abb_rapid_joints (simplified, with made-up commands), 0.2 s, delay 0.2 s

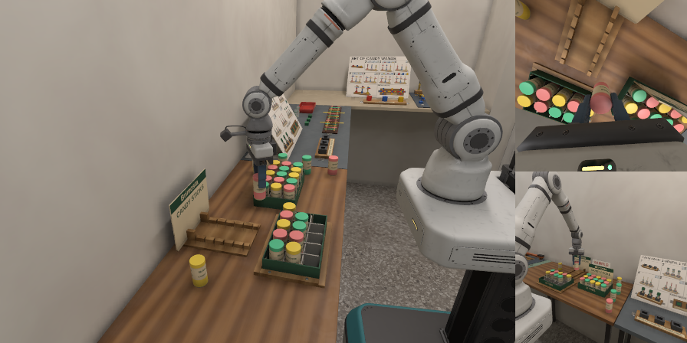R joints -5 30 106 0 43 -19, 576 41 149, 1 0 -100, 40 -91 0, 35. Torso joints 539. Base. Camera 441 801 569, 16 -88 -45, -99 -16 -4
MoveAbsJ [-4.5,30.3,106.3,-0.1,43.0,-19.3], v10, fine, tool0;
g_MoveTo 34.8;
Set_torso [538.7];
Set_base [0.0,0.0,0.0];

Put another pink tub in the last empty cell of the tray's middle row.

MoveAbsJ [-7.9,20.9,123.2,-0.3,35.9,-26.8], v400, fine, tool0;
g_MoveTo 28.9;
Set_base [0.2,0.0,0.0];
